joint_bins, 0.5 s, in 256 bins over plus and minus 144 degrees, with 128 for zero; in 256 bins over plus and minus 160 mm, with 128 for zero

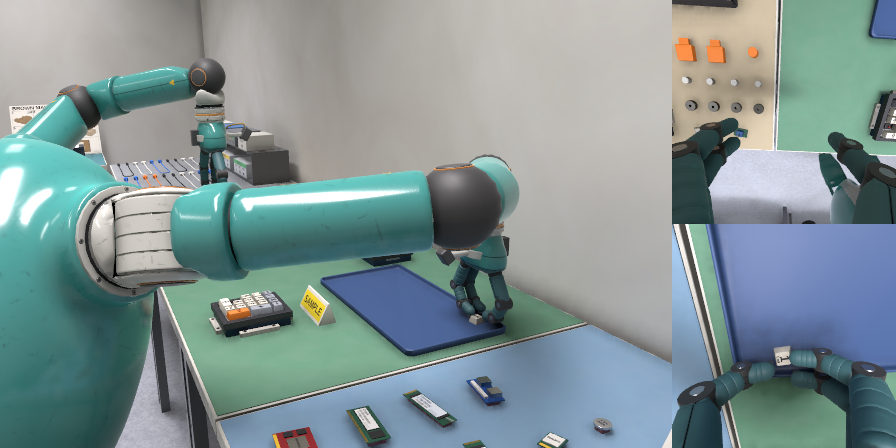R joints 104 80 -74 84 97 -85 -38, 577 -372 11, -1 0 -100, 41 91 0, 14, tips 0 -18 130, 12 13 131, -12 14 131. L joints 130 75 -73 108 -69 99 -49, 473 186 172, 1 0 -100, -41 -91 0, 97, tips 0 58 145, 12 -57 146, -12 -57 147. Torso joints 343. Base. Camera -238 -799 417, 71 65 -26, 67 -74 -3

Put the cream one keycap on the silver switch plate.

128 128 128 128 128 128 128 11 128 131 126 128 125 126 128 126 127 128 128 128 128 128 128 128 198 128 128 128 128 128 128 128 128 128 128 128 128 128
